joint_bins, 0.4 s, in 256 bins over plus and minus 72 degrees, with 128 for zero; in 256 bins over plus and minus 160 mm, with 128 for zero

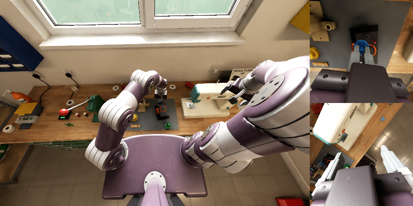R joints 43 -6 2 125 0 40 0, 303 -411 441, 24 -21 -95, -68 -73 -1, 94. L joints -31 49 26 67 0 38 23, 473 -57 145, 1 0 -100, -14 -99 0, 13. Torso joints 883. Base. Camera 10 -3 883, 52 -1 -86, -2 -100 0

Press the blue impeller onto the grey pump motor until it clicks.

128 128 128 128 128 128 128 255 120 124 133 134 128 120 138 0 128 128 128 128
